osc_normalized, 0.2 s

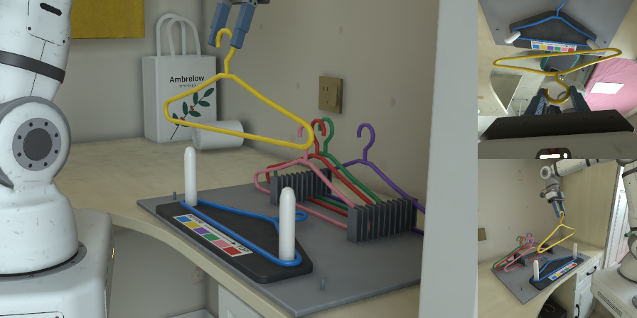R 369 266 366, -32 -21 -92, 53 -85 1, 49. Base. Camera 225 -839 413, 14 96 -22, 99 -15 0

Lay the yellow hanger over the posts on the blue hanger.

[-0.089, -0.035, -0.121, 0.015, 0.014, -0.228, 0.28, 0.000, 0.000, 0.000]
